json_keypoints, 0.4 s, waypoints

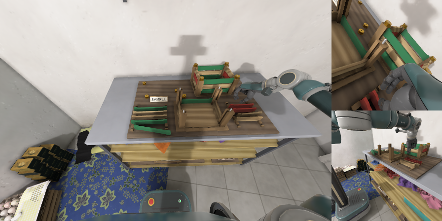R 558 -444 910, 4 2 -100, 88 47 4, 15, tips 15 32 124, 24 62 125, 6 62 125, -10 40 66, -21 39 60. Base. Camera 129 -31 1359, 63 0 -77, -2 -100 -2
{"arm": {"points": [553.4, -445.9, 1029.9, 542.3, -451.7, 909.3, 573.3, -435.4, 910.8], "thumb": [15.1, 32.0, 124.2], "index": [24.0, 62.1, 125.0], "middle": [6.5, 62.0, 125.2], "ring": [-10.0, 40.2, 65.8], "little": [-21.5, 39.2, 59.6]}, "base": [0.0, 0.0, 0.000]}

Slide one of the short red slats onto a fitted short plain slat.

{"arm": {"points": [566.1, -484.2, 995.0, 554.0, -484.3, 874.3, 589.2, -484.2, 875.9], "thumb": [15.1, 31.3, 124.2], "middle": [6.4, 61.2, 125.3], "ring": [-10.0, 40.2, 66.0], "little": [-20.8, 39.5, 59.3]}, "base": [0.2, 0.0, 0.000]}
